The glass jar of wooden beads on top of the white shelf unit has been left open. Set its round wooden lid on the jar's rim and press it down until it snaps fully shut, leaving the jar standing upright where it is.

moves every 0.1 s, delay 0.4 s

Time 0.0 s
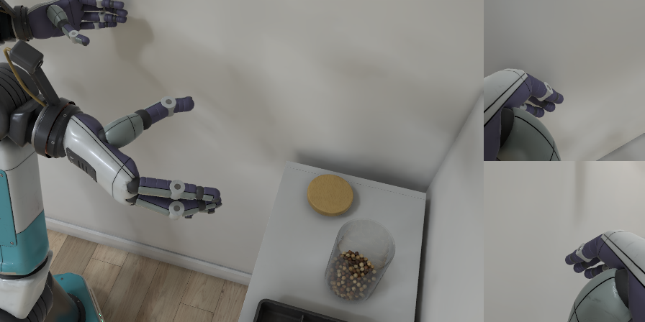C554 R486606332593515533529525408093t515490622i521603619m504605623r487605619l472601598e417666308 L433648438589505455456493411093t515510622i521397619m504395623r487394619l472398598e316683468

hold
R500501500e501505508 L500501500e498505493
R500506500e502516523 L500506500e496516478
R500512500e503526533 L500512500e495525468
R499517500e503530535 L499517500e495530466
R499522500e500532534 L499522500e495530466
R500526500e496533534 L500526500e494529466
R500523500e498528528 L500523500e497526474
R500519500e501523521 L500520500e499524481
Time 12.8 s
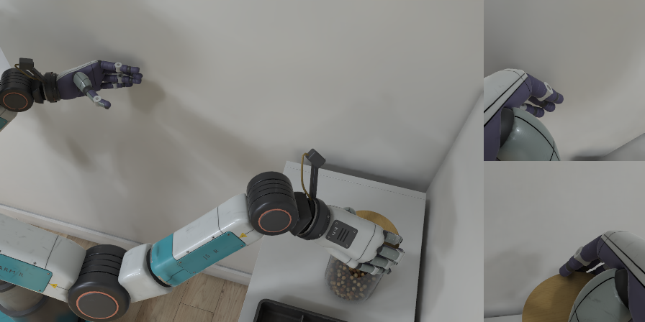C554 R554686349551576541574486434084t515492622i521585623m504597623r487597620l472599599e440694329 L433690438589505455456493411093t515510622i521397619m504395623r487394619l472398598e314733420

R498508499502499498500t500532501
R499513500501500498500t500536500i499482499m500485500
R501516501500500498500t498537500l500498501
R502518501500500499500
R502518501t494535500
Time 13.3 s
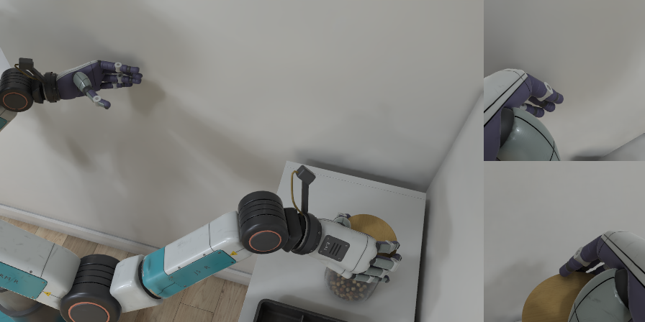C554 R553688347557566548572487432084t515492622i521585623m504597623r487597620l472603598e436699328 L433690438589505455456493411093t515510622i521397619m504395623r487394619l472398598e314733420

R502516501t497535501i498480499m501489500r499497500l500502499
R502509501498500504500t496532501i498481499
R502502501t496531501i498482499m500490500
R502501501499501503500t496530501l500499500
Rt497529502i498483500r501496501
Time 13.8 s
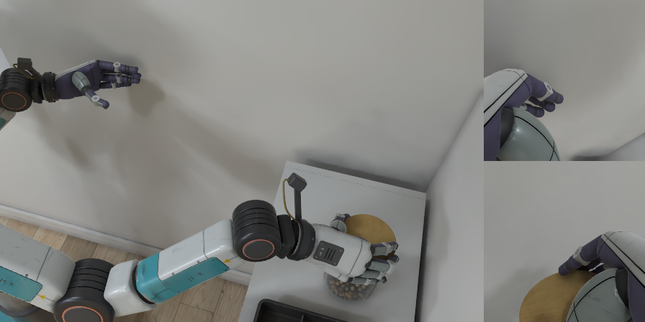C554 R553689347561562549571484432083t520493622i523586623m504596623r488597620l472600599e433702327 L433690438589505455456493411093t515510622i521397619m504395623r487394619l472398598e314733420

Rt497528502i498484500m501491500
Rt497527502r501497501l500502499
Rt498520502i499488500m501493500r500498500l500502499
R500501500t499507501i500496500m500498500r500499500l500501500
R500499500t500499500i500501500m500501500r500500499l500499501
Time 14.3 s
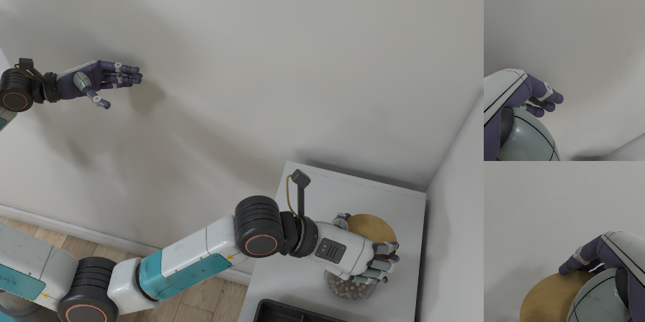C554 R553689347559565548572485432083t520493622i522586623m503596623r487597620l471601598e435701328 L433690438589505455456493411093t515510622i521397619m504395623r487394619l472398598e314734420

R501498500r500501500l500499500
R500497500i500502500m500501500l500502499
R500497500t501500500m500501500r500501501
R500497500t500498499i500504499m500503500r500503500l500503498
R500493500t499494497i499508499m501507500r500503501l500505496
R499487499t497490494i499513497m501509499r500509498l501507495
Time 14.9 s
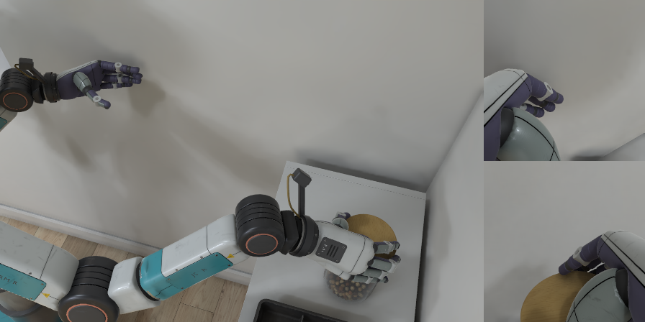C554 R553689347559565548572485432087t519490622i523586623m503598623r487598619l471602598e435701328 L433690438589505455456493411093t515510622i521397619m504395623r487394619l472398598e314733420

R497478499t496489494i499517494m501510496r500512496l499510491
R493469499t496489495i499517492m501511494r501511494l498512488e507489495
R480469497t498490494i500516491m500511493r501511493l497512487
R466472494i500513492m500508495r500506496l498507491
R457478493t501498497i500507495r500506496l499503496
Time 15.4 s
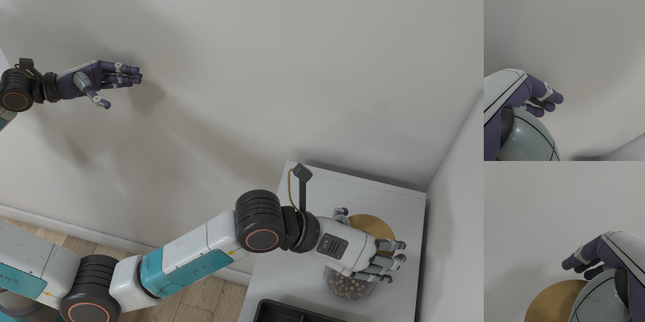C554 R553684347559565548572486432093t518483618i522597621m503606622r487605619l472610593e436699328 L433690438589505455456493411093t515510622i521397619m504395623r487394619l472398598e314733420

R455485493500499501500t500501500l500500501
R461491493t500502502l501499502
R470494494t500502503l501498503
R483497497t500502502l501498503
Rl501498503
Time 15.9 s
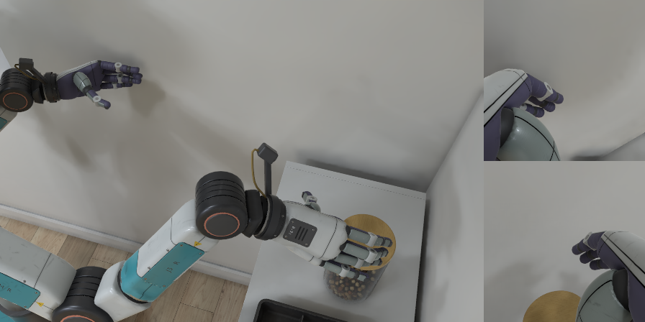C554 R537669345559565548571485432093t515471611i521618610m504619615r488618611l469622579e434699323 L433690438589505455456493411093t515510622i521397619m504395623r487394619l472398598e314733420

Rl501498502
R500500500l501498502
Rl501498502
Rl501498502
Rl501498503
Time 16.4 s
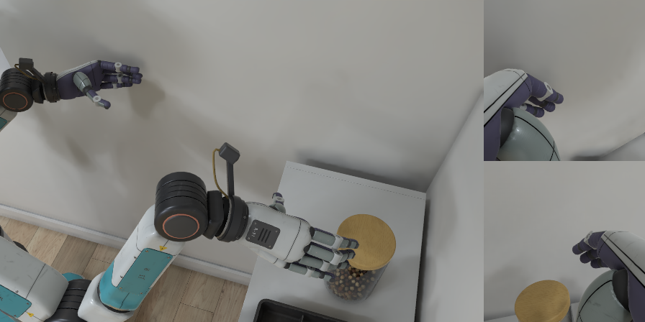C554 R526667343558566548572486432093t515474614i521618610m504619614r488620610l470619583e430703319 L433690438589505455456493411093t515510622i521397619m504395623r487394619l472398598e314734420

Rl501498503
hold
Rt500501500
hold
hold
hold
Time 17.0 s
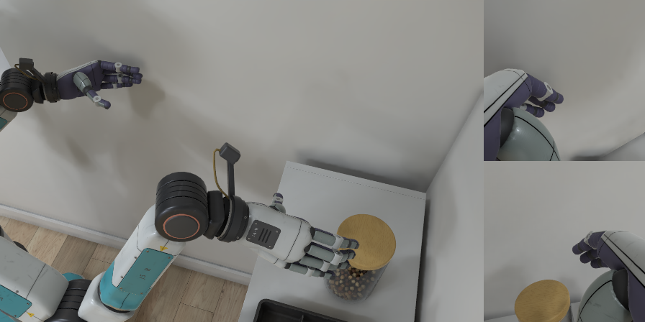C554 R526667343558566548572486432093t515475615i521618610m504619614r488620610l471616587e430703319 L433690438589505455456493411093t515510622i521397619m504395623r487394619l472398598e314733420

hold
hold
hold
hold
hold
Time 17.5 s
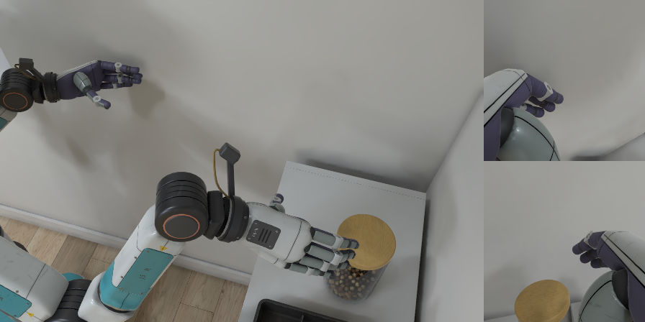C554 R526667343558566548572486432093t514476615i521618610m504619614r488620610l471615588e430703319 L433690438589505455456493411093t515510622i521397619m504395623r487394619l472398598e314733420

hold
hold
hold
hold
hold
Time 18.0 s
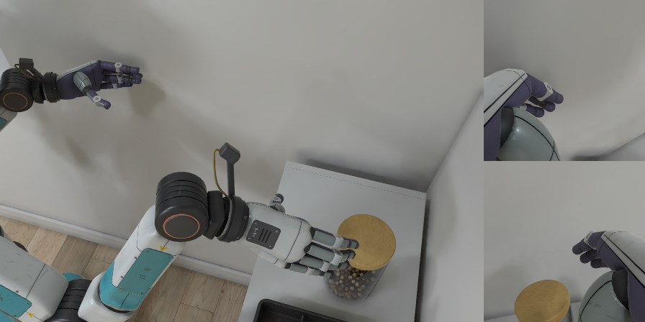C554 R526667343558566548572486432093t514476615i521618610m504619614r488620610l471615588e430703319 L433690438589505455456493411093t515510622i521397619m504395623r487394619l472398598e314733420

done
